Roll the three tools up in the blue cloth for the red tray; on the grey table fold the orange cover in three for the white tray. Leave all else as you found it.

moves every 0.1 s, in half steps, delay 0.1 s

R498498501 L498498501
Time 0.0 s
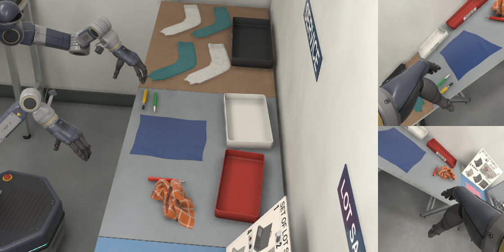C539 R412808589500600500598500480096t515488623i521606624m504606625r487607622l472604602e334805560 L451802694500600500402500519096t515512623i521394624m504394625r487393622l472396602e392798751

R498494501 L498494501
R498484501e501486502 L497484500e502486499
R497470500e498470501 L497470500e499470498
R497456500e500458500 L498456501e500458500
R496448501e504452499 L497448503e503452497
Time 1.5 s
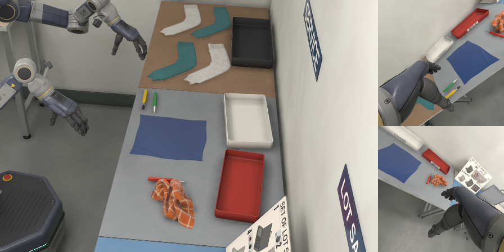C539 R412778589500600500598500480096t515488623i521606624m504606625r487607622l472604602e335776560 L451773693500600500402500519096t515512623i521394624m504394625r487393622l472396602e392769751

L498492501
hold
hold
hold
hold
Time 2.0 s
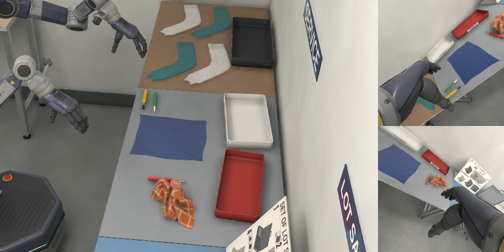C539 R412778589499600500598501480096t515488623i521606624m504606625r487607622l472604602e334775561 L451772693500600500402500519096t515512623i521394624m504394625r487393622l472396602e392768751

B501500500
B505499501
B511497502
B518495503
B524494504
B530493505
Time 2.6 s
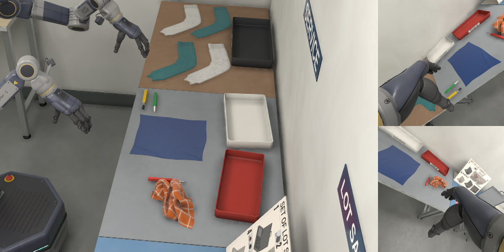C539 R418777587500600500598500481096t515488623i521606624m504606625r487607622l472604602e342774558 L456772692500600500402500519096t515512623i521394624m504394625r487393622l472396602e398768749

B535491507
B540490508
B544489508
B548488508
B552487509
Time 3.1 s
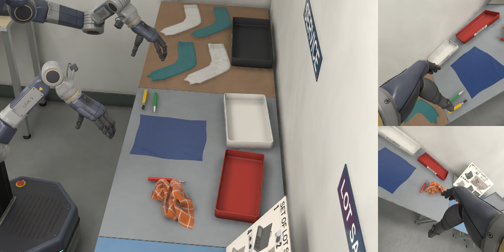C539 R440777581500600500599500484096t515488623i521606624m504606625r487607622l472604602e367774549 L476772687500600500401500516096t515512623i521394624m504394625r487393622l472396602e417768742

B554487510
B555486510
B556486510
B556486510
B556486510
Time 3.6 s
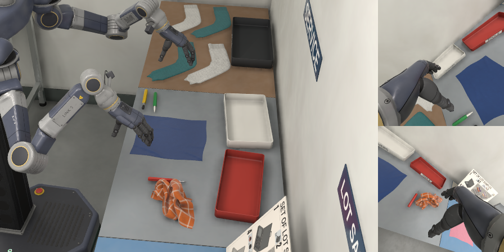C539 R472778573500600500599500488096t515488623i521606624m504606625r487607622l472604602e400774539 L504772681500600500401500512096t515512623i521394624m504394625r487393622l472396602e443768733

B554487510
B552487509
B549488509
B545489508
B541490507
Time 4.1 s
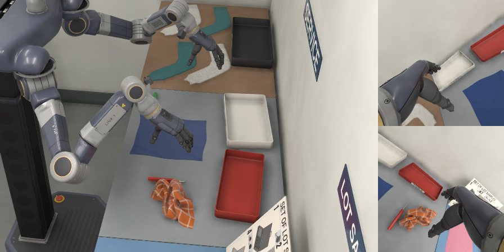C539 R503778567499600500600501491096t515488623i521606624m504606625r487607622l472604602e431774530 L531772676500600500400500509096t515512623i521394624m504394625r487393622l472396602e467768726

B536491506
B531492506
B525493505
B519495504
B512497502
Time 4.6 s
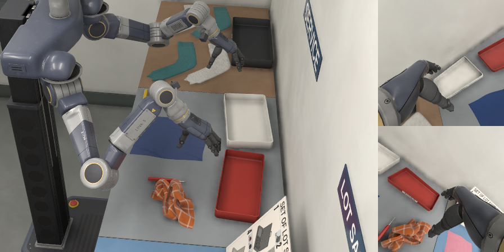C539 R521778564499600500600501493096t515488623i521606624m504606625r487607622l472604602e448774526 L547772673500600500400500506096t515512623i521394624m504394625r487393622l472396602e481768723

B505499501
hold
hold
hold
hold
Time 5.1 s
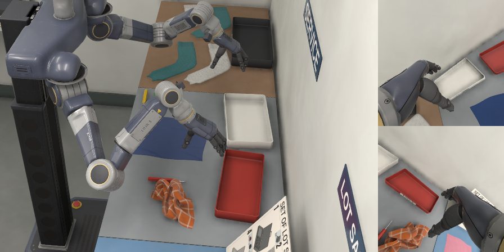C539 R523777564500600500600500494096t515488623i521606624m504606625r487607622l472604602e450774526 L548771673500600500400500506096t515512623i521394624m504394625r487393622l472396602e482768723

R488518508500484500500t500501501i500499501m500498500r500498500l500499501 L467524517t500499500i500501500m500502500r500502500l500501501
R471534519500468500500t500510501i500490501m500490500r500490500l500493504 L430548538t500490501i500510501m500510500r500510500l500507504
R463538524500462500500t500511501i500488501m500488500r500488500l500492504 L414556547t500489501i500513501m500512500r500512500l500508504
R463538524500462500500t500515501i500487500m500488500r500488500l501492504 L414554547500502500500t500485501i500514501m500512500r500512500l501508504
R466542521502462499500t500513500i500488500m500488500r500488500l501491504 L418556546t500487500i500512500m500512500r500512500l501509504e411562525
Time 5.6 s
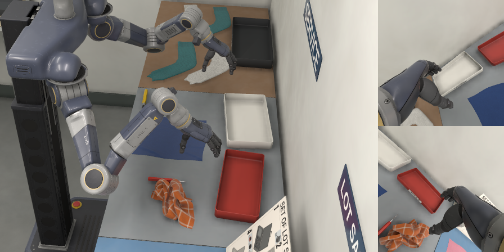C539 R517785568499600500599501516083t515498624i521595625m504596625r488596622l472597606e442782527 L534781681500600500400500506083t515502624i521406625m504404625r488404622l472403606e467782729

R470542520502462499500t500513500i500488500m500488500r500488500l500493503 L421558546t500487500i500512500m500512500r500512500l500507503e403560519
R470540520500464500500t500512500i500487500m500488500r500488500l500490502 L420558544t500488500i500510500m500512500r500512500l500510502
R467540520500464500500t500512500i500488500m500488500r500488500l500487501 L418556543t500488500i500512500m500512500r500512500l500513501
R466540521500462500500t500510500i500489500m500488500r500488500l500489500e465522511 L417556544t500490500i500511500m500512500r500512500l500511500
R467540520500462500500t500508500i500495500m500495500r500495500l500490499e469518510 L418554543501502502500t500492500i500506500m500505500r500505500l500510499
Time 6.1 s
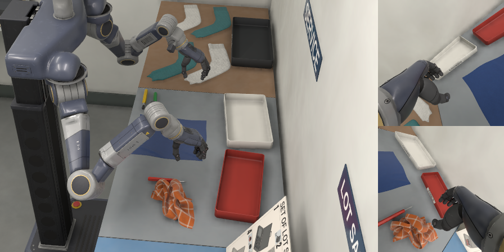C539 R509796573500600500587500550045t515517624i521576625m504578625r488578622l473581610e431791531 L512797693500600500400500507046t515483624i521424626m504422625r488422622l473419610e435800727

R473536518500468500500t500502500i500497500m500495500r500495500l500497500e475516511 L432546537t500498500i500504500m500505500r500505500l500503500
R476530515500474500500t500502500r500498500l500496500e481514511 L441540532t500498500l500504500
R479526512500476500500t500505499i500495499m500497499l500498500e484512509 L446538530t500495499i500505499l500502500e446544365
R481524511500478500500t500501500i500499500m500499500 L454532526t500498500i500501500e481536332
R484520509500482500500t500507499i500496500m500498500 L460526521i500499500e519516324
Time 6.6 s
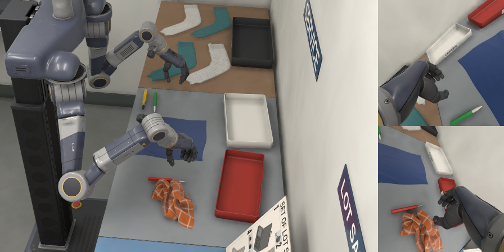C539 R502805578500600500569500572032t515524624i521569625m504571625r488572622l472573609e425795533 L495809702501600500400501508031t515476624i521431625m504429625r488429622l472427609e416813694

R485518510500482500500t500499500i500502500m500500501 L461526522e533496344
R483518511500482500500 L458530522t500501500e525486384
R478524514500478500500m500501500 L447536527501502502500e511480414
R473532518500472500500 L433546536e503480432
R470536520500466500500 L426552539e496482451
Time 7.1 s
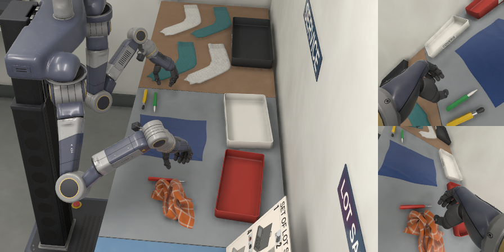C539 R498812581500600500554500584032t515524624i521571625m504571626r488572622l472573609e422797535 L484818709501600500400500508033t515477624i521429625m504429625r488429622l473427609e422809662

R468538521500464500500 L426552539e490486472
R467540523500462500500 L436544536e489492491
R467542523500462500500 L454532529e490500501
R468540521500464500500 L472518516e494500505
R470538520500466500500 L488506508498502501500e498500504
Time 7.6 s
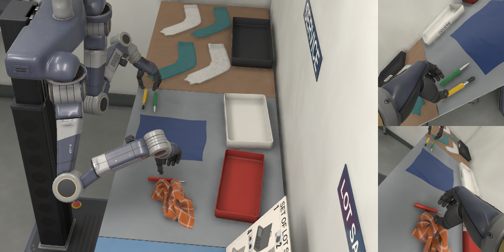C539 R489823587500600500522500598033t515523624i521571625m504571625r488572622l472573609e419799538 L468829717500600500400500508033t515477624i521429625m504429625r488429622l473427609e420808657

R475530516500470500500 Le500500503
R481520511500478500500
R488512508500488500500
hold
hold
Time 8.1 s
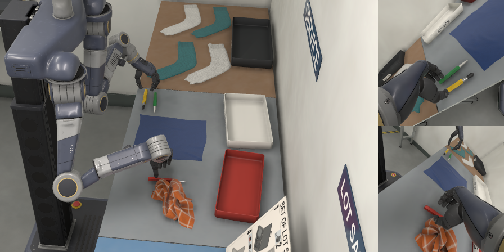C539 R484830590500600500501500600033t515523624i521571625m504571625r488572622l472573609e419799538 L467829718500600500400500509033t515477624i521429625m504429625r488429622l473427609e420807658

hold
hold
hold
R497498503
L496500501
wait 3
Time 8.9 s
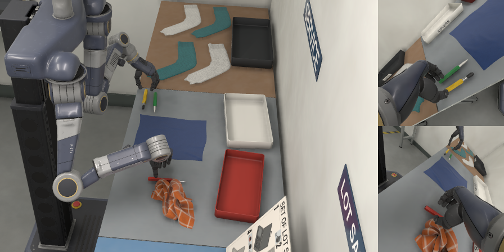C539 R484829590500600500501500600033t515523624i521571625m504571625r488572622l472573609e419799539 L467829718500600500400500509033t515477624i521429625m504429625r488429622l473427609e420807658

R491518505 L499518490e489492478
R485538507 L497536481503500500500e479482463
R488540505 L496540483
R494534502 L496534493
R498524501 L499526498
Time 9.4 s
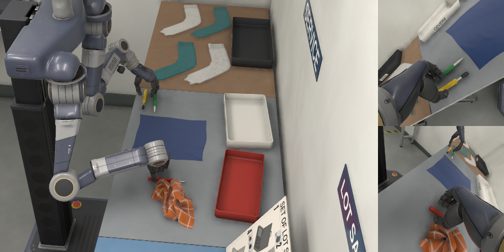C539 R482838591500600500501500600033t515523624i521571625m504571625r488572622l472573609e415802542 L466837715500600501400500509033t515477624i521429625m504429625r488429622l473427609e417804651

R497514503 L500516500
R498506501 L498508501
hold
hold
R498500501
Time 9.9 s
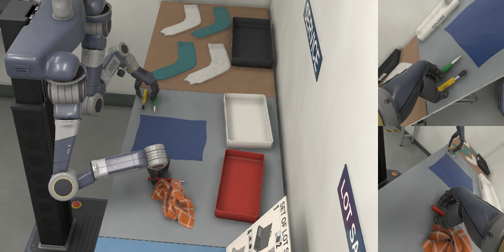C539 R482840591500600500501500600033t515523624i521571625m504571625r488572622l472573609e414802542 L467839715500600501400500509033t515477624i521429625m504430625r488429622l473427609e416804651

Ri500501501r500499500 Li500501500
R498502501t500504500i500499500m500499500
R498504501t500500501i500499500 L498504501m500498501
R498506501t500499500
R498506501t500498500
R498506501 L498504501
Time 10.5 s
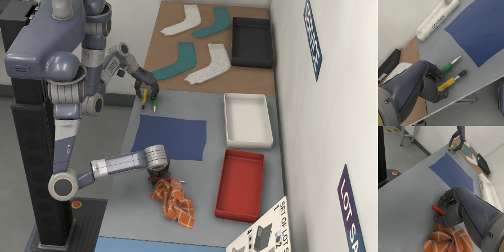C539 R482841591500600500501500600031t515524624i521570625m504570625r488571622l472573609e414802543 L467840715500600501400500509032t515477624i521430625m504431625r488429622l473427609e416804651

R498508501 Lm499497501
hold
Rm500501500 L500506500
R499506498 Lm500496501
Rt500503500i500497500m500496500r500496500l500496500 L498504501t500496500i500505500m500502501r500504500l500504500
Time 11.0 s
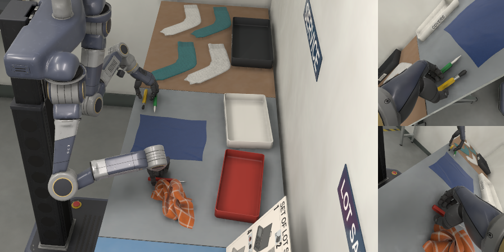C539 R482841591500600500501500600032t515524624i521570625m504570625r488571622l472573609e414802543 L466840715501600501400501509032t515477624i521430625m504431625r488429622l473427609e416804650

Rt500504500r500495500l500495500 Lt500495500m500504501r500505500l500505500
Ri500496500m500495500r500495500l500495500 Li500505500m500504500r500505500l500505500
R500506500i500496500m500495500r500495500l500495500 Lt500496500i500506500m500505500r500505500l500505500
Rt501504500i500496500m500495500r500495500l500495500 Lt500496500i500505500m500505500r500505500l500505500
Ri500495500m500495500r500495500l500495500 Lt500496500i500506500m500504500r500505500l500505500
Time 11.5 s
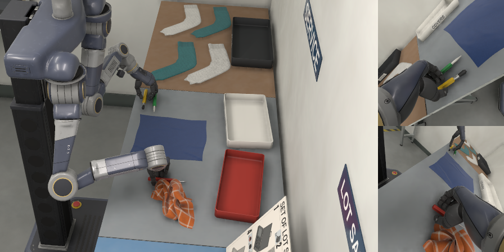C539 R482841591500600500501500600026t515524624i521567625m504563625r488563622l472566609e414802543 L466840715500600501400500509018t515471624i521438626m504438625r488436622l472434609e416804650

R500504500t501500500i500495500m500495500r500495500l500495500 Lt500501500i500506500m500505500r500505500l500505500
Ri500494500m500495500r500495500l500495500 Li500506500m500505500r500505500l500505500
R498506501i500494500m500495500r500495500l500495500 Li500501499r500505500l500505500
Ri500494500m500495500r500494500l500495500 L498502501m500505500r500505500l500505500
Ri500493500m500495500r500494500l500495500 Lm500505500r500505500l500505500
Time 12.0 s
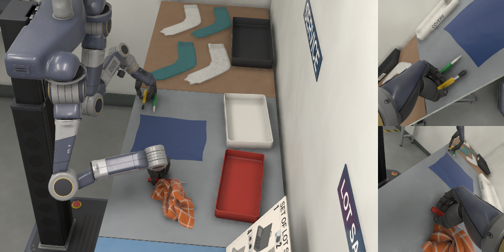C539 R482841592500600501501499600020t515524624i521562626m504555625r488555622l472558609e414802543 L466840715500600501400500509014t515473624i521443625m504444625r488444622l472442609e416804651

Ri500492499m500495500l500495500 L500502500t500494499i500502500m500501500r500505500l500505500
Ri500491499 L499504498t501486496i500507498m500502498
R498508494t500503500i500491499m500499500r500498500l501497500 L497504500t502478493i499511496m501503497r500503499
Rt500512498i500495498m500498498r500497500l501497500 Lt502477493i499510496m501505497r501504498
Rt501520495i499493496m500495497 Lr501505498
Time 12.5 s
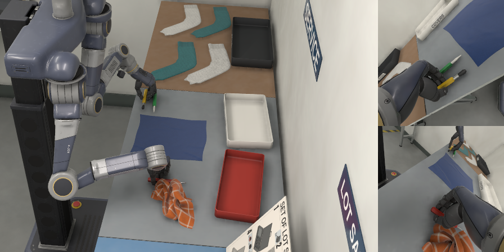C539 R482841592500600501501499600014t515525625i521555627m504553626r487551622l472552609e414802543 L466841715500600501400500509011t515470624i521445625m504445625r487447622l472447609e416804650

Rt502524493i499491495m501493496r501496498 L500504500
Rt502522493r501495498
Rt502522493i499489496m501491496l500498500
hold
Rt500522493
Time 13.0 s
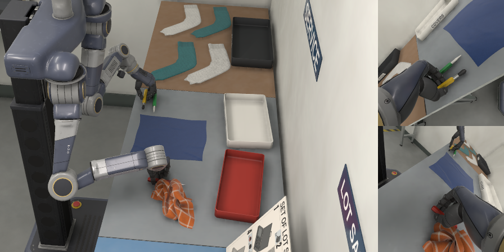C539 R482841591500600500501500600010t516528624i520554625m504552625r488549622l473549609e414802543 L466841715500600501400500509011t515470624i520445625m504445625r487447622l472447609e416804651

hold
R500504497498500501500
hold
hold
R499492514 L499486498
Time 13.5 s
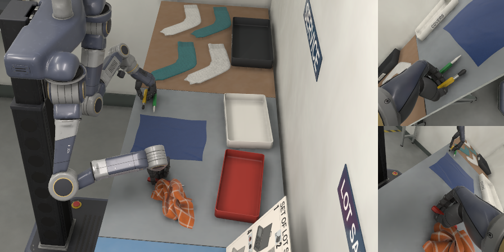C539 R482841591500600500501500600010t516528624i520555625m504552625r488548622l473549609e414802543 L466841715500600501400500509011t515470624i520445625m504445625r487447622l472447609e416804651

R496478529 L499466498
R496462535 L498456501
R496450529 L497458503
R494442521 L498460501t499480493i500512496
R496440514 L498464501
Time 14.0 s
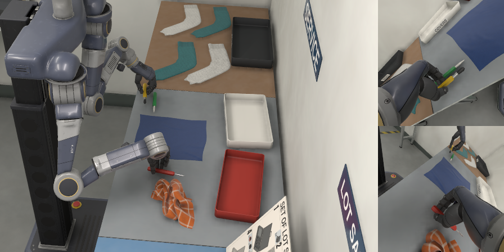C539 R481830598500600500501500600010t517528624i520555625m504552625r488548622l473549609e419802542 L466831715500600501400500509010t517470624i521443625m504445625r488448622l472447609e416806654

R496450508 L497472500
R497466505t498522493i500490496 L500482500
R497484503 L500492500
hold
hold
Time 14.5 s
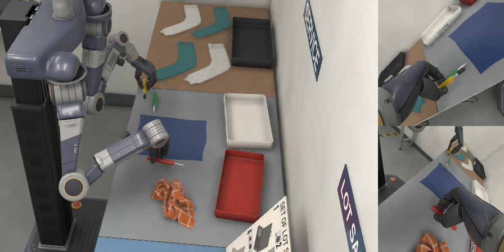C539 R481822599500600500501500600010t517528624i520555625m504552625r488548622l473549609e422800541 L467826715500600501400500509010t517470624i521444625m504445625r488448622l472447609e416807657

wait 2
Lt498480493e481502508
Le469502513
Le470502515
Rt497522493i500491497 Le473500512
Le473500512
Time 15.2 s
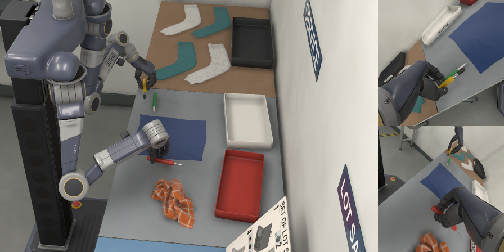C539 R481823599500600500501500600010t517528624i520555625m504552625r488548622l473549609e422801541 L467826715500600501400500509010t516470624i521444625m504445625r488448622l472447609e410807659

Le472500513
Le472500513
R498498501500504500500 L508498491500502500500e473498515
R497498503500518500500 L538498465499512498500e477502522
R497498503500532500500 L567498440499520498500e487506534
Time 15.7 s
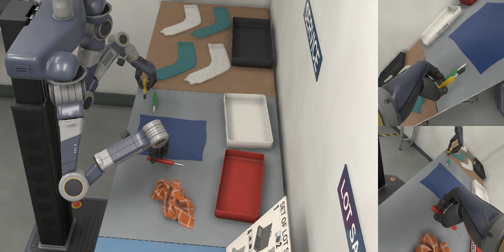C539 R481822600499600500504500600010t517528624i521555626m504552625r488548622l473549609e421801542 L469826713500600501401500511010t516470624i521444625m504445625r488448622l472447609e403807664

R498496504499536498500 L580496430500524500500t497480493i499512495r500504498e502512546
R498496504499536498500 L577496427500524500500
R498496504502536499500t496522493m500491496r500497498 L567498425499520498500
R497496503502536499500 L551500420499516498500
R497496503500536500500 L523504413499506498500
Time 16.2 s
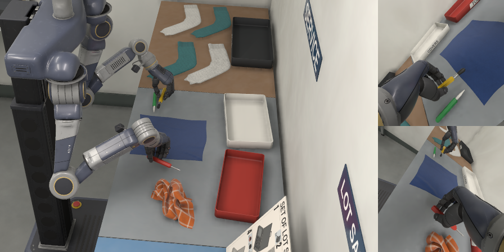C539 R481822600500600500537500593010t516528624i521555626m504552626r487548622l473549609e410806550 L489826693499600500405499531010t516470624i521444625m504445625r487448622l472447609e405810676

R497496503500536500500e472504513 L496508406499496498500
R497498503500536500500e475494492 L478512403499488498500
R496498501499536498500e479486478 L468516407499486498500
R497496503500536500500e484484475 L461520417500486500500
R498496504500536500500e489484475 L460524431500486500500e431460498
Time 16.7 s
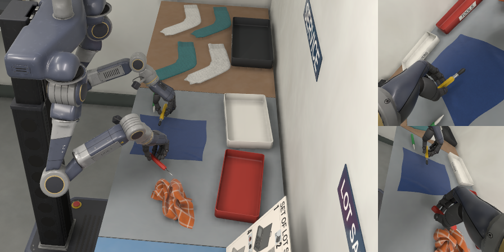C539 R481821601500600500567500574010t516528624i521555626m503552626r487548621l473549609e404804548 L486829668500600500403500525011t516470624i521444625m504445625r487448622l472447609e388803673

R498498504500536500500e493486477 L462528449499488498500e437462506
R498498504500536500500e496488480 L465532464499490498500e446464501
R497496505500536500500e503492485 L476534481500492500500
R497496505500536500500e507494489 L487530490t498487496i499508497m500503499r501503499
R498498504500538500500t496522493m502490495r501497499e510498494 L493522498t499497500i500502500m500501500r500501500
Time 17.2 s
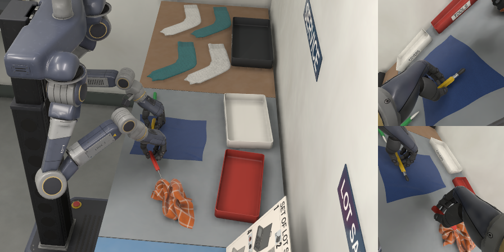C539 R480821602500600500588500547010t516528624i521555626m503552626r487548621l473549609e404801543 L478838657500600500401500515011t516470624i521444625m504445625r487448622l472447609e376795673

R498498504500536500500e516502497 L497514500t500501500i500499500m500499500r500499500l500499500
R498496504500534500500e521506500 L498506501t500502500i500497500m500497500r500497500l500497500
R498496504502530499500e521504503 Lt500502499i500496499m500496499r500496500l500496500
R498498504500524500500e518504503 Lt500504500i500493500m500493500r500493500l500494500
R498500501500514500500 Lt500503500i500492500m500492500r500489499l500490500
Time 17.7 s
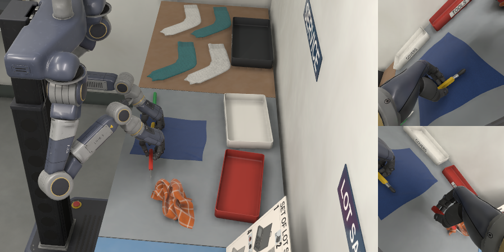C539 R480820602500600500598500518011t515528624i521555626m504552626r487548622l473549609e409802543 L477840656500600500401500515017t516473624i521441625m504442625r487445622l472444609e375795673

R498500501499506498500 Lt499500500r500489500
Lt499498500i500497500m500496500l500492500
Ll500495500
hold
Rt496522492i500492497m501490494 Lt500499500
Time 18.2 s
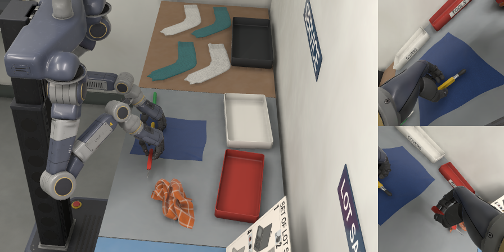C539 R480820602501600500599499513011t515528624i521555626m504552626r487548622l473549609e409802543 L477840656500600500401500515025t515474624i521434625m504434625r487433622l472432609e375795673

L500492503
Re510498494 L500470506
R500500506e519498492 L499450514
R501502520e528504505 L499448533500498500500
R505504537e530518532 L500456552t500504500i500496500m500495500r501496500l501495500
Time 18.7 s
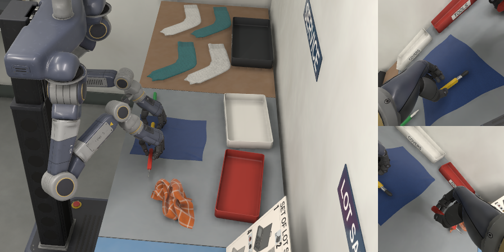C539 R480820603501600500599499513011t515528624i522554626m506552626r487548622l473549609e413802543 L477833659500600500401500515024t515473624i521434625m504434625r487433622l472432609e376796673

R509504560i499493498r501496498e526534567 L501468572500496500500
R511506578 L500476587500494500500i500496500
R511508585500500500500 L501482594500494500500
R511508587 L501488594500494500500e526522506
R510508586 L501496594500494500500e532524507
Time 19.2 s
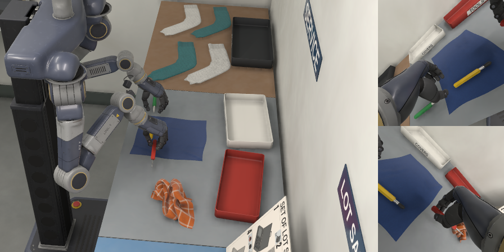C539 R483822622500600500599500513011t516528624i521555626m506552626r487548622l473549609e415812570 L478825680500600500401500510033t515477624i521429625m504429625r488429622l473427609e381799673

R510510586500500500500 L501504594500494500500e538524505
R510512583 L501510594500494500500
R507514583e478488592 L501514591501494502500
R506516581e487486571 L501514588
R503520578e491484560 L501512578500496500500
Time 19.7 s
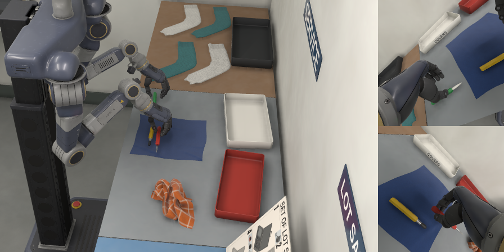C539 R486826645500600499599500513011t516528624i521555626m506552626r487548622l473549609e407811599 L478828706500600499400500505033t515477624i521429625m504429625r488429622l473427609e394807674

R501526575e491484552 L499508558502496499500
R500530565e495486541 L498504535
R499532548e498490525
R499534533501502502500e501496510
R499534517e502500499 L497500497
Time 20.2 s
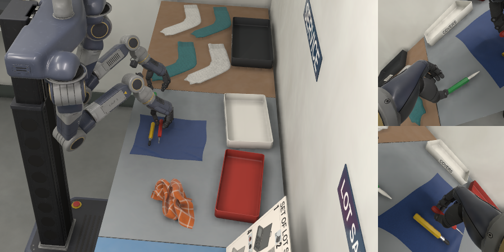C539 R487834663500600499599500513011t516528624i521555626m506552626r487548622l473549609e406808609 L479829717500600500400500504033t515477624i521429625m504429625r488429622l473427609e401809675

R498528504t497515496i500495498m499493496r501497499e499504493
R497518500t499504499i500499499m500498499r500499500
R499508498t500499500i500501500m500501500r500501500l500501500
R499502498t500498500i500503500m501502500r500503500l500503500
Rt500497500i500504500m501504500r500504500l500504500 L499498498
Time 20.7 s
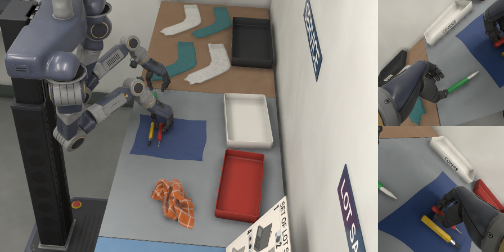C539 R487840665499600500599501512014t516526624i521556626m505553626r487549622l473549609e406808609 L478829717500600500400500504033t515477624i521429625m504429625r488429622l473427609e400809675

Rt499496500i500507500m501507500r500507500l499506500
Rt499496500i500510500m500513500r500515500l500516500
Rt499500500m499510500r500514500
Rt500504500i500504500m498506500r500509500
Rt500505500r500504500l500505500
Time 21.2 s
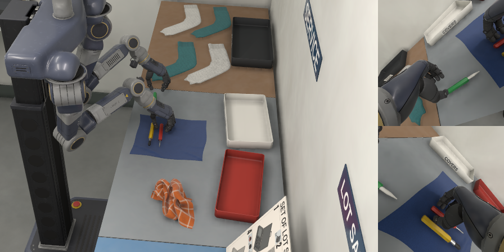C539 R487840665499600500599501512029t515523624i521566626m506566626r487565622l473565609e406808609 L478829717500600500400500504033t515477624i521429625m504429625r488429622l473427609e401809675

Rm499500499
Rl500502500
hold
R497500497 L497498497
L499498496
hold
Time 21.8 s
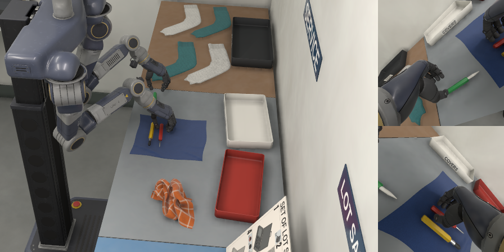C539 R487840664499600500599501512025t515527624i521567626m504566625r487567622l473569609e406808608 L478829717500600500400500503033t515477624i521429625m504429625r488429622l473427609e400809675

hold
R495476491502496499500
R490456479500492497500
R482458457497486497500 L496498495
R474470438497480497500 L496500493
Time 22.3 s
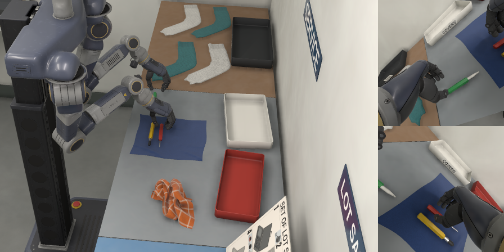C539 R485833660501600499598500518025t515527624i521567626m504566625r487567622l473569609e406810604 L478829717500600500400500504033t515477624i521429625m504429625r488429622l473427609e400809675

R469480426499476496500 L496504483500498500500
R468488422498474494500 L495508475
R469488424498472494500 L495514475
R471488428498474494500 L496520477500500500500
R469488426498474494500 L496524480
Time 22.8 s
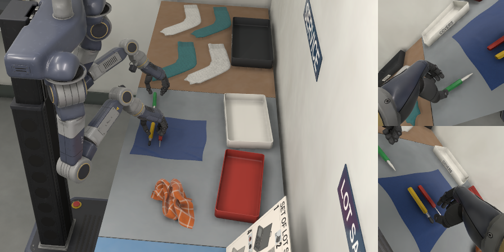C539 R477829640507600498591494542025t515527624i521566626m504566625r487567622l473569609e421811564 L478833711500600500400500503033t515477624i521429625m504429625r488429622l473427609e393806672

R466490419496472495500e553426340 L497530487
R462490412496468495500e524402343 L498532494t500495500i500504500m500503500r500505500l500504500
R458490407496468495500e500378348 L497528500t500494500m500504500r500506500l500505500
R458490407496468495500e477360362 L497520500t500494500i500504500m500504500r500506500
R460490413498470494500e460346385 L497512500t500495500i500504500m500504500r500506500l500505500
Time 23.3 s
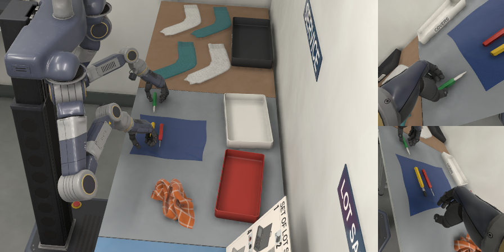C539 R468826616514599498574491566025t515527624i521566626m504566625r487567622l473569609e426782522 L477840710500600500400500503024t515472624i521433625m504432625r488434622l473431609e389804671

R464490420498472494500e450346414 Lt500496500i500504500m500504500r500506500l500505500
R471492438497478497500e450378448 Lt500496500i500504500m500504500r500506500l500505500
R482494460499486498500e451428476 L500500503t500495500i500505500m500504500r500506499l500505500
R492496481e466470494 Lt500495500i500505500m500504500r500506499l500505500
R497498497500498500500e489492499 Lt500494499i500505500m500504500r500501500l500505500
